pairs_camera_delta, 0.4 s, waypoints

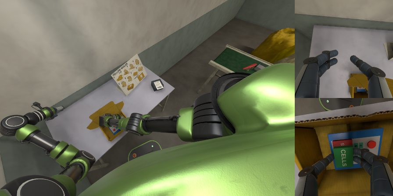R -275 241 961, 0 49 87, -74 58 -34, 44, tips 0 -31 145, 12 30 146, -12 30 146. L -615 97 675, -31 7 95, 76 -59 29, 30, tips 0 24 146, 12 -23 146, -12 -23 146. Base. Camera 1006, 0 -50 -87

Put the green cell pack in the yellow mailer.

R: position x=+0 y=+0 z=+0 grip=+16 thumb thumb_x=+0 thumb_y=-8 thumb_z=+0 index index_x=+0 index_y=+8 index_z=+0 middle middle_x=+0 middle_y=+9 middle_z=+0 | L: position x=+0 y=+0 z=+0 rotation rx=+0.0 ry=-0.1 rz=+0.0 grip=+1 thumb thumb_x=+0 thumb_y=+0 thumb_z=+0 index index_x=+0 index_y=-1 index_z=+0 middle middle_x=+0 middle_y=+0 middle_z=+0 | base forward=+0 left=+0 turn_left=+0.0
